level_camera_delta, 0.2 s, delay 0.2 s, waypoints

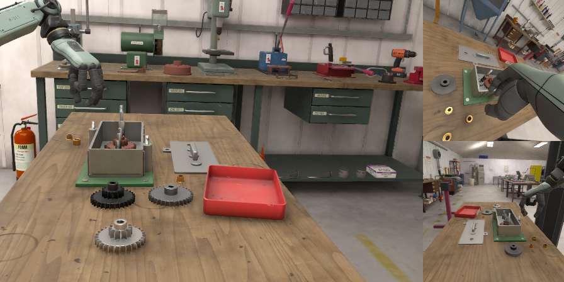R -343 221 1189, 0 100 0, 88 1 -48, 33, tips 19 30 148, 31 82 150, 8 82 150, -13 48 79. Base. Camera 364, 1 26 96, 100 -6 0

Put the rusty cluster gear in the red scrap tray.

R578496450500512499501t500500500i500500500m500500500r500500500 B500500500
